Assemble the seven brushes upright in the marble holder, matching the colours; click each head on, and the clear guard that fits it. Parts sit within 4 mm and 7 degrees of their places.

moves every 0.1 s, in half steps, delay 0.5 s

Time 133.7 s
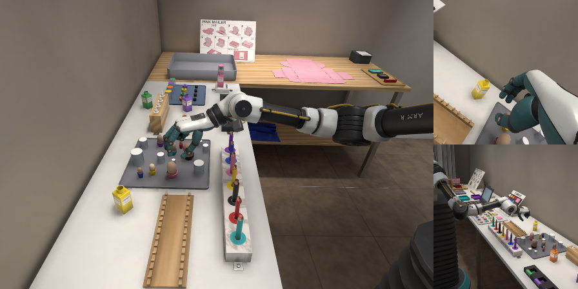C535 R475615401459589483412456481026t514526625i524568626m506567626r490540566l479539560e594586399

B482471524
B481469526
B480468527
B479467528
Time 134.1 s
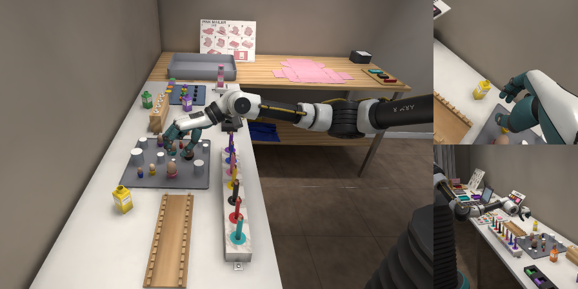C535 R474615402460589481414456475026t514526625i524568626m506567626r490540566l479539560e593586409

B478466529
B478465529
B477464530
B477463531
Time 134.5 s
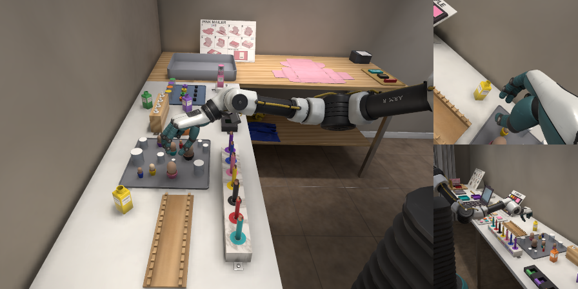C535 R473615404461589478416456469026t514526625i524568626m506567626r490540566l479539560e591586420

B477463531
B476462531
B476462532
B476462533
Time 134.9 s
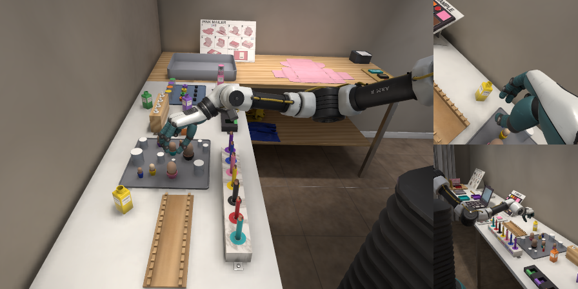C535 R471614406463589474419456461026t514526625i524568626m506567626r490540566l479539560e587586433

B476462532
B476461532
R503496496502500500500 B475460533
B475461533
